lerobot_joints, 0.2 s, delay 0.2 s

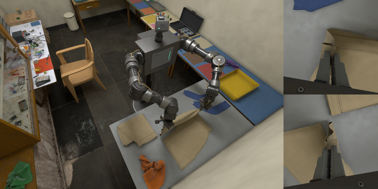R joints 105 25 -116 80 -74 17 54, 603 -254 1011, 0 0 -100, -100 -1 0, 4. L joints 94 14 -120 73 -64 12 61, 604 180 901, 0 0 -100, 100 1 0, 5. Torso joints 783. Base. Camera 862 -618 2038, -49 28 -83, 49 87 1
{"right_j1.pos": 105.0, "right_j2.pos": 24.6, "right_j3.pos": -115.6, "right_j4.pos": 79.6, "right_j5.pos": -73.6, "right_j6.pos": 16.9, "right_j7.pos": 53.8, "right_grip.pos": 3, "left_j1.pos": 94.0, "left_j2.pos": 14.4, "left_j3.pos": -119.5, "left_j4.pos": 73.1, "left_j5.pos": -63.5, "left_j6.pos": 11.7, "left_j7.pos": 61.1, "left_grip.pos": 5, "t1.pos": 783.2, "forward.pos": 0.0, "left.pos": 0.0, "turn_left.pos": 0.0}

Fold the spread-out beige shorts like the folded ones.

{"right_j1.pos": 105.4, "right_j2.pos": 27.1, "right_j3.pos": -114.2, "right_j4.pos": 85.9, "right_j5.pos": -74.1, "right_j6.pos": 15.0, "right_j7.pos": 57.5, "right_grip.pos": 0, "left_j1.pos": 94.3, "left_j2.pos": 16.6, "left_j3.pos": -118.5, "left_j4.pos": 79.4, "left_j5.pos": -63.9, "left_j6.pos": 9.0, "left_j7.pos": 64.5, "left_grip.pos": 0, "t1.pos": 782.7, "forward.pos": 17.8, "left.pos": 0.0, "turn_left.pos": 0.0}
